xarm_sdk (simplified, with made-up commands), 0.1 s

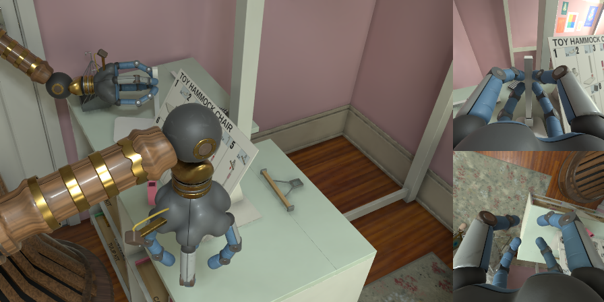R 600 -381 331, 0 0 -100, 0 100 0, 57, tips 0 -39 179, 38 0 178, 0 38 178, -38 0 178. L 413 393 184, 99 16 0, 12 -70 70, 22, tips 0 21 177, 20 -1 177, 1 -20 176, -20 1 177. Base. Camera 645 -913 1038, 1 76 -65, 100 3 5
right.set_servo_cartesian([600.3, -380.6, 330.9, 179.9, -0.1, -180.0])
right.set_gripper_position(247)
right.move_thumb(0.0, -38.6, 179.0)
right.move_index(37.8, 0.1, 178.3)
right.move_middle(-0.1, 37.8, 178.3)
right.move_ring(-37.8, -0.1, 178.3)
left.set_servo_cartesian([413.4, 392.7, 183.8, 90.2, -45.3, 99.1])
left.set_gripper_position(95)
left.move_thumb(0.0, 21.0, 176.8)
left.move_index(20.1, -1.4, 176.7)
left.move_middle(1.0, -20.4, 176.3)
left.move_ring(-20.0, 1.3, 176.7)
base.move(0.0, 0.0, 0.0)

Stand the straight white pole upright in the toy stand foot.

right.set_servo_cartesian([600.1, -380.4, 331.1, 179.9, -0.1, -180.0])
right.move_thumb(0.0, -38.3, 178.3)
right.move_index(38.2, 0.1, 178.4)
right.move_middle(-0.1, 38.2, 178.4)
right.move_ring(-38.2, -0.1, 178.4)
left.set_servo_cartesian([414.4, 392.1, 177.5, 90.2, -45.4, 99.2])
left.set_gripper_position(31)
left.move_thumb(1.0, 14.1, 173.1)
left.move_index(11.1, 7.5, 171.7)
left.move_middle(-6.7, -12.2, 171.6)
left.move_ring(-11.0, -6.4, 171.7)
base.move(0.0, -0.1, 0.0)
